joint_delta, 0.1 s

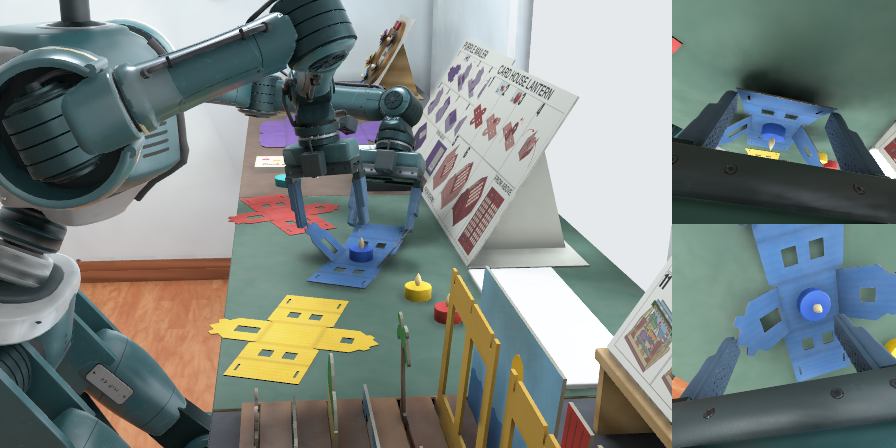R joints 112 -7 -110 94 -77 72 30, 375 94 65, 15 -7 -99, 89 -42 17, 95. L joints 71 48 -74 88 110 -83 -78, 463 175 32, -22 -50 -84, 91 -41 0, 89. Torso joints 297. Base. Camera 295 -1165 462, 7 95 -31, 100 -7 0

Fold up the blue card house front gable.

R508528495473513510442514 L491497495494496505489498 B500500500
